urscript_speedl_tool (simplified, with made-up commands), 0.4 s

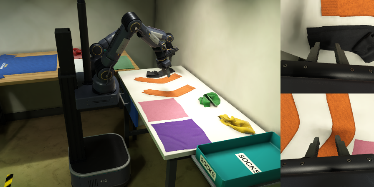R 189 635 1598, 29 94 18, 51 0 -86, 39. L 240 690 1972, 3 100 2, -81 3 -59, 36. Base. Camera 1568, 0 44 90, 100 -1 0

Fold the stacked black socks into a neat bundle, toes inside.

right: speedl(in_tool([0.000, 0.000, 0.000, 0.00, 0.00, 0.00]), a=5)
right: rq_move(164)
left: speedl(in_tool([-0.007, -0.019, 0.011, -0.01, 0.00, -0.07]), a=5)
left: rq_move(172)
set_base([0.000, 0.000, 0.000])
